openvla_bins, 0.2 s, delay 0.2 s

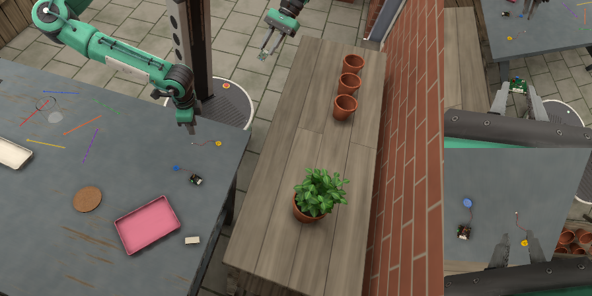R -99 -70 1006, 11 56 82, 7 -83 56, 28. L 157 -346 1050, -48 82 31, -73 -57 38, 29. Camera 902, 0 -55 -84

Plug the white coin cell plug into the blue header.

128 138 143 128 128 128 65 128 128 128 128 128 128 44
